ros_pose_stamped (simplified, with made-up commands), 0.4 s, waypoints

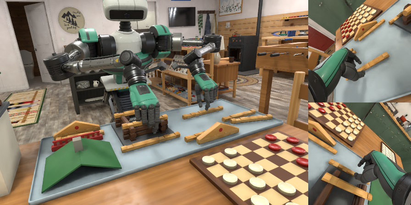R 687 -120 71, -1 0 -100, 100 -1 -1, 13, tips 15 27 125, 16 67 126, 7 44 74, -10 40 67, -22 39 60. L 562 171 44, 0 0 -100, -100 -1 0, 13, tips 15 -27 125, 15 -67 126, 6 -43 74, -10 -40 66, -22 -39 59. Base. Camera 1216 -326 340, -88 36 -32, 40 91 -6
right_pose: {position: {x: 0.6874, y: -0.1202, z: 0.0710}, orientation: {x: -0.709, y: -0.705, z: 0.001, w: 0.004}}
right_gripper: {position: 0.0129}
right_thumb: {thumb_x: 0.0152, thumb_y: 0.0273, thumb_z: 0.1246}
right_index: {index_x: 0.0155, index_y: 0.0666, index_z: 0.1258}
right_middle: {middle_x: 0.0065, middle_y: 0.0437, middle_z: 0.0744}
right_ring: {ring_x: -0.0102, ring_y: 0.0400, ring_z: 0.0665}
right_little: {little_x: -0.0215, little_y: 0.0393, little_z: 0.0600}
left_pose: {position: {x: 0.5621, y: 0.1710, z: 0.0436}, orientation: {x: 0.712, y: -0.702, z: 0.002, w: 0.001}}
left_gripper: {position: 0.0132}
left_thumb: {thumb_x: 0.0149, thumb_y: -0.0270, thumb_z: 0.1245}
left_index: {index_x: 0.0151, index_y: -0.0671, index_z: 0.1258}
left_middle: {middle_x: 0.0063, middle_y: -0.0432, middle_z: 0.0736}
left_ring: {ring_x: -0.0099, ring_y: -0.0401, ring_z: 0.0657}
left_little: {little_x: -0.0218, little_y: -0.0390, little_z: 0.0592}
base: {forward: 0.0000, left: 0.0000, turn_left: 0.000}

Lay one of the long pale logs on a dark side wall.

right_pose: {position: {x: 0.6914, y: -0.1209, z: 0.0328}, orientation: {x: -0.709, y: -0.705, z: -0.003, w: -0.002}}
right_thumb: {thumb_x: 0.0153, thumb_y: 0.0273, thumb_z: 0.1247}
right_index: {index_x: 0.0155, index_y: 0.0667, index_z: 0.1258}
right_middle: {middle_x: 0.0065, middle_y: 0.0438, middle_z: 0.0744}
right_ring: {ring_x: -0.0102, ring_y: 0.0400, ring_z: 0.0666}
right_little: {little_x: -0.0213, little_y: 0.0394, little_z: 0.0600}
left_pose: {position: {x: 0.5613, y: 0.1711, z: 0.0441}, orientation: {x: 0.713, y: -0.702, z: 0.001, w: 0.001}}
left_gripper: {position: 0.0136}
left_thumb: {thumb_x: 0.0151, thumb_y: -0.0273, thumb_z: 0.1245}
left_index: {index_x: 0.0143, index_y: -0.0666, index_z: 0.1259}
left_middle: {middle_x: 0.0062, middle_y: -0.0433, middle_z: 0.0739}
left_ring: {ring_x: -0.0099, ring_y: -0.0400, ring_z: 0.0657}
left_little: {little_x: -0.0216, little_y: -0.0389, little_z: 0.0592}
base: {forward: 0.0002, left: -0.0002, turn_left: 0.000}
